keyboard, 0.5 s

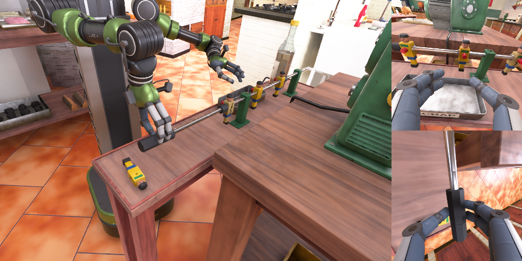R -74 349 448, 35 87 -36, 60 -50 -62, 23, tips 0 -20 145, 12 20 146, -12 20 146. L 194 348 874, 65 35 -68, -72 0 -69, 46, tips 0 32 145, 12 -31 147, -12 -31 147. Base. Camera 466, 4 58 81, 100 -6 0

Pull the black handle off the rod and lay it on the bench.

R> a45 f8 s15 i1 j1 x15
